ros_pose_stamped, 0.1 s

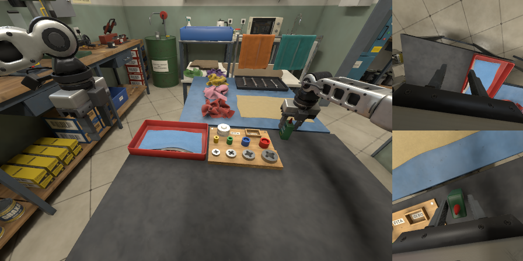R 625 -389 58, 19 -4 -98, -23 -97 0, 47. L 437 253 193, 0 -1 -100, 99 -10 0, 50. Base. Head 0 39. Camera 126 0 439, 78 0 -63, 0 -100 0
right_pose: {position: {x: 0.6250, y: -0.3888, z: 0.0580}, orientation: {x: 0.989, y: -0.114, z: 0.095, w: 0.011}}
right_gripper: {position: 0.0469}
left_pose: {position: {x: 0.4371, y: 0.2527, z: 0.1927}, orientation: {x: 0.742, y: 0.670, z: -0.003, w: 0.002}}
left_gripper: {position: 0.0504}
base: {forward: 0.0000, left: 0.0000, turn_left: 0.000}
head: {pan: 0.000, tilt: 0.681}

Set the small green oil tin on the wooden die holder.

right_pose: {position: {x: 0.6249, y: -0.3890, z: 0.0582}, orientation: {x: 0.989, y: -0.114, z: 0.095, w: 0.011}}
right_gripper: {position: 0.0454}
head: {pan: 0.002, tilt: 0.681}
